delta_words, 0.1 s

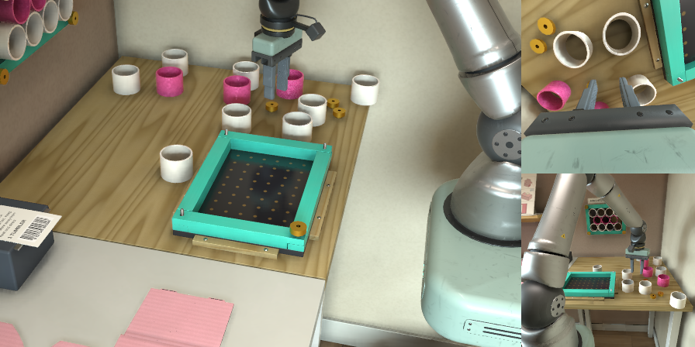R 48 667 1312, 0 100 0, -55 0 -84, 37. Camera 747, 1 55 83, 100 -3 0

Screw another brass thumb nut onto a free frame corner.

R left 3 down 12 away 42 ccw 15
